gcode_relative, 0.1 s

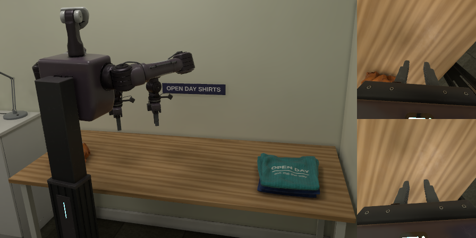R 444 -166 248, 0 0 -100, -81 -59 0, 32. L 321 1 247, 0 0 -100, -81 -59 0, 32. Base. Camera -1226 -1093 938, 85 40 -33, 41 -91 -5

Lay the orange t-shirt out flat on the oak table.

M100 (base) -8.8 24.1 1.1
